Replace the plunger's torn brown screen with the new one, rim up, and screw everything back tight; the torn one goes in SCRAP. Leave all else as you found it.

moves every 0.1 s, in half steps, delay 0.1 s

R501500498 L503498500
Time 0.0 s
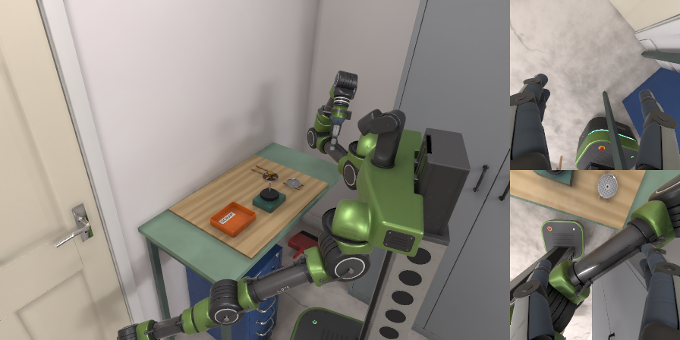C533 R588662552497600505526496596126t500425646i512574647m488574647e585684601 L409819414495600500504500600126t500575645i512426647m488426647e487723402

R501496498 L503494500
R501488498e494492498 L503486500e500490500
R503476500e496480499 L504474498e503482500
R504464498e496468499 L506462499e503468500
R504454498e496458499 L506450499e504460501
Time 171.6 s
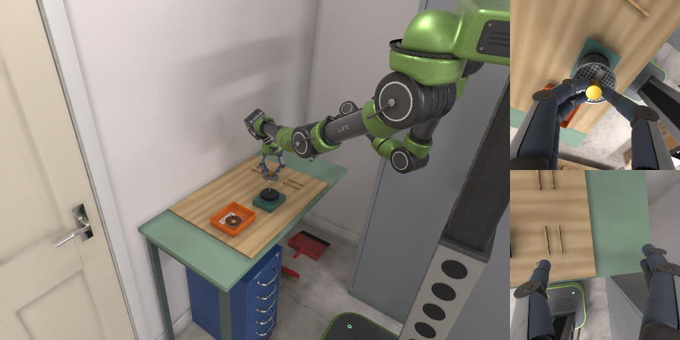C533 R584698592474591533562489578126t500425645i512574647m488574646e649658511 L525697544500600499598500478017t500518645i512484647m488484647e551623474

L500498497503376500500i500497500m500497500
L501498496503364500500
L500498497501362498500
L501498498501360498500i500498500m500498500
L501498498501360498500t500501500
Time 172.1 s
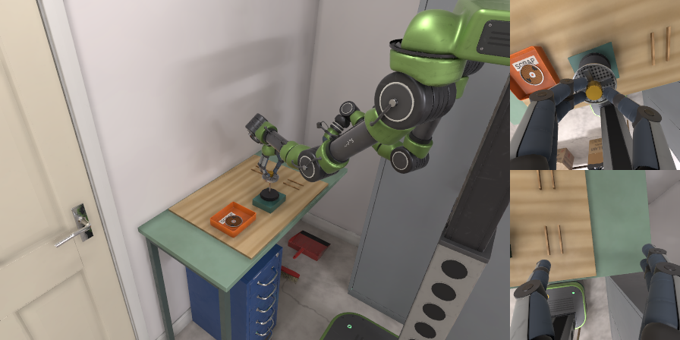C533 R584698592474591533562489578126t500425645i512574647m488574646e649658511 L524697544499600499582501557023t500521645i512481647m488481647e557638461

L501498498502360501500
L500498497502362501500
L500498497502370501500
L500498500503408500500
L500498500503452500500
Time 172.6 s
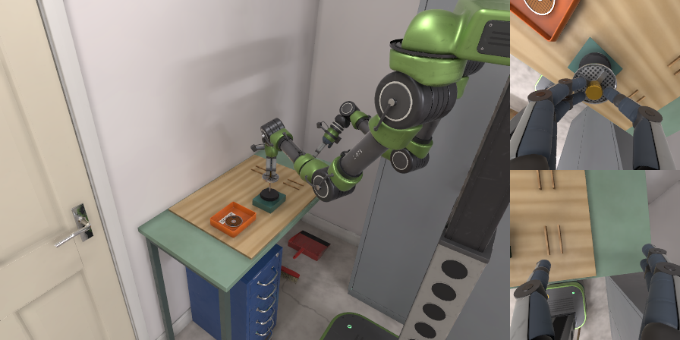C533 R584698592474591533562489578126t500425645i512574647m488574646e649658511 L524697544500600499493501600026t500522645i512479647m488479647e567647451

hold
hold
hold
hold
hold
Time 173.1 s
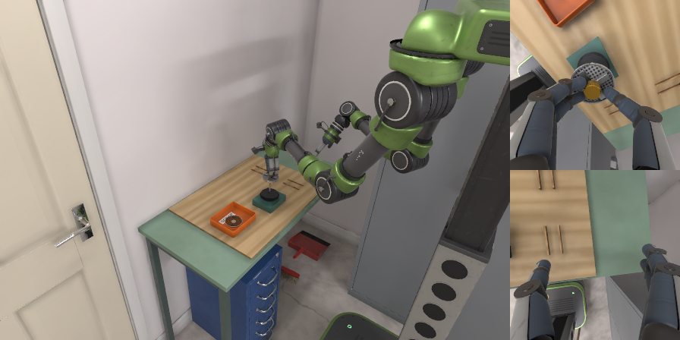C533 R584698592474591533562489578126t500425645i512574647m488574646e649658511 L523697544500600500472500596026t500522645i512479647m488479647e568648450

L501500496
L502500494
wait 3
L501500498500498500500t500497501i500505500m500505500
Lt500496501m500506500
Lt500495500i500505500m500506500
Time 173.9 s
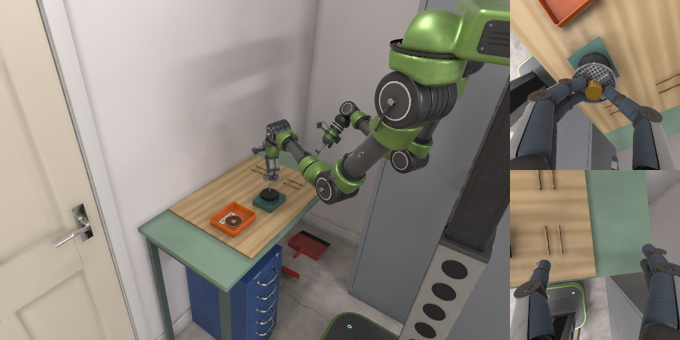C533 R584698592474591533562489578126t500425645i512574647m488574646e649658511 L524697544500600500472500596024t500521645i512480647m488480647e568648450

L500498497500502500500t500494500i500506500m500506500
L500498497500504500500t500496499i500503499m500503499
L500498497500512500500t500492496i500506497m500507497
L502498497500550500500t500487494i500510496m500510495
L502498497500592500500t500487494i500510496m500511495
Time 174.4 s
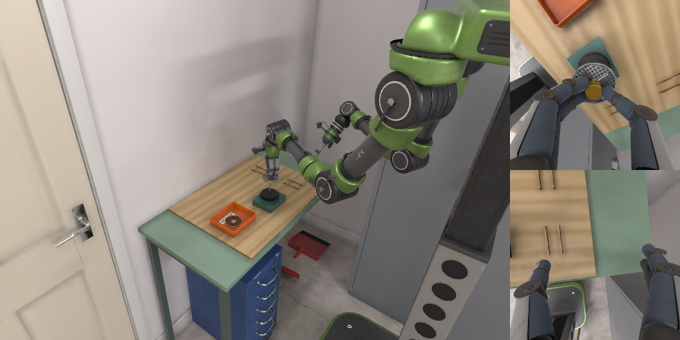C533 R584698592474591533562489578126t500425645i512574647m488574646e649658511 L524697544501600500474500597017t500518646i512483647m488484647e568648450

L502496497500624500500m500510496
L501496498503634500500
L502496497503638500500
L502496497503638500500
L504496498501638498500
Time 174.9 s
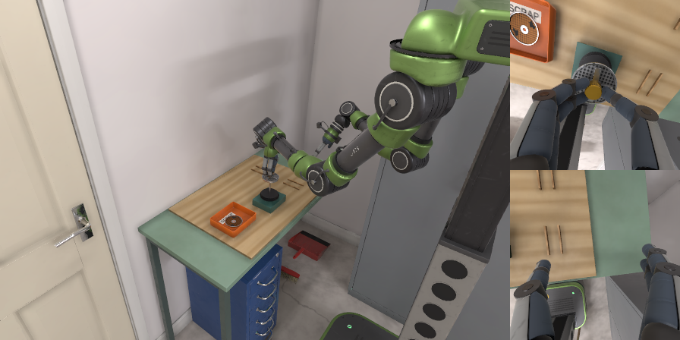C533 R584698592474591533562489578126t500425645i512574647m488574646e649658511 L524697544500600499553501585015t500517645i512484646m488484647e561643455

L502496497501638498500
L502496497500638497500
L502496494498630499500
L504494495498592499500
hold
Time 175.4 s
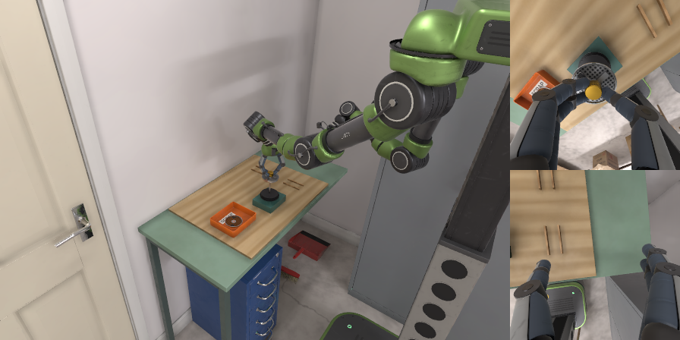C533 R584698592474591533562489578126t500425645i512574647m488574646e649658511 L524697543500600500600500498015t500517645i512484646m488484647e552628471

L504496495501516498500
hold
hold
L501496496
hold
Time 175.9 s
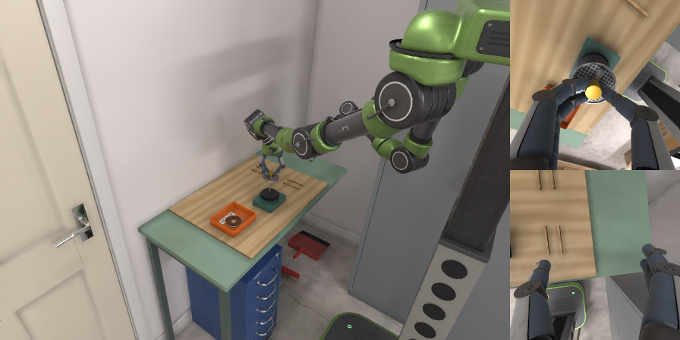C533 R584698592474591533562489578126t500425645i512574647m488574646e649658511 L525697543500600500597500477015t500517645i512484646m488484647e551624474

hold
L500494497
L500494497
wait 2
Lt500491497i500508497m500508497
L502496497500492500500t500497499i500503499m500503499
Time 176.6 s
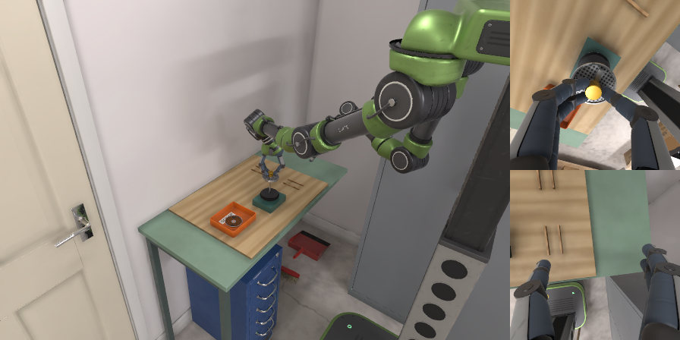C533 R584698592474591533562489578126t500425645i512574647m488574646e649658511 L524697543500600500597500477016t500517645i512484646m488484647e551623474

L501496498500454500500t500501500i500499500m500499500
L501498498500410500500t500502500i500498500m500498500
L500498497500376500500t500503500i500497500m500497500
L501498496500364500500i500497500
L500498497500362500500m500498500
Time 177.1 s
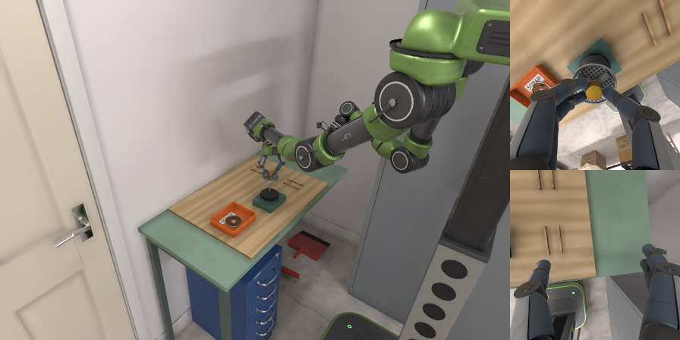C533 R584698592474591533562489578126t500425645i512574647m488574646e649658511 L524697544500600499596501529022t500520645i512481647m488481647e553631468

L501498498501362498500
L501498498503360500500
L501498498502360501500m500499500
L500498497502360501500t500501500
L498498499502370501500
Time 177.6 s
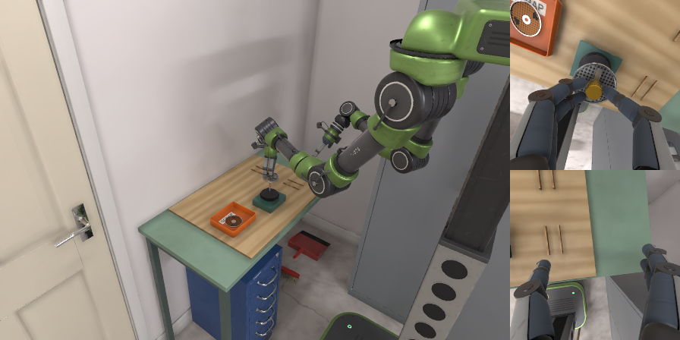C533 R584698592474591533562489578126t500425645i512574647m488574646e649658511 L524697544500600499523501597025t500521645i512480647m488479647e563645454

L500498500503408500500
L500498500502452501500
L501498498502484501500
hold
hold
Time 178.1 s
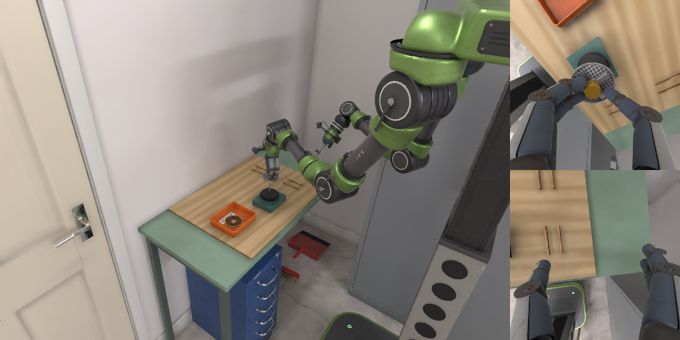C533 R584698592474591533562489578126t500425645i512574647m488574646e649658511 L524696544500600500472500596026t500522645i512480647m488479647e568648451

Lt500496500i500504500m500505500
Lt500495500i500505500m500506500
Li500505500m500506500
Lt500495500i500505500m500506500
L500500497500502500500t500497499i500502499m500503499
L500500497500512500500t500492497i500506498m500506497
